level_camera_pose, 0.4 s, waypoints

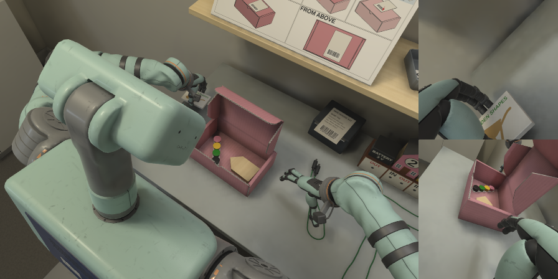R 224 767 317, -13 98 -16, -40 10 91, 81, tips 13 -31 89, 18 110 90, 3 110 91. L -37 808 706, 0 100 0, -50 0 -86, 51, tips 13 -4 104, 18 -68 105, 4 -69 105. Base. Camera 1653, 0 83 55, 100 0 0
R556692329487598484460510591081t500500500i500500500m500500500 L491702427500600500450500414051t500500500i500500500m500500500 B500500500

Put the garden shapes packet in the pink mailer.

Rt501500501i500501500 L484695420498600493421494439037t500491500i500505500m500504500
